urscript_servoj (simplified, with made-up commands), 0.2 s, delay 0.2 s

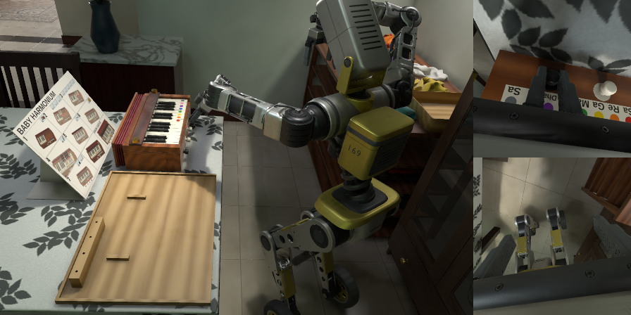R joints 141 39 -110 102 -50 96 -122, 370 -162 334, 0 0 -100, 0 -100 0, 110. L joints 88 19 -109 56 -117 78 -76, 634 253 41, 31 49 -82, -85 53 0, 17. Torso joints 329. Base. Camera -540 835 824, 65 -46 -60, -54 -84 6
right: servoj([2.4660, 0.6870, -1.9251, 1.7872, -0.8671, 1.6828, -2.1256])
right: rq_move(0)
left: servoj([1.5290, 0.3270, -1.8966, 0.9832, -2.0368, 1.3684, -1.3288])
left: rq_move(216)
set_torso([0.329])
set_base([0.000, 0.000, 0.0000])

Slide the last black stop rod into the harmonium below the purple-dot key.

left: servoj([1.5279, 0.3247, -1.8961, 0.9756, -2.0360, 1.3661, -1.3334])
left: rq_move(174)
set_base([0.000, 0.000, 0.0001])
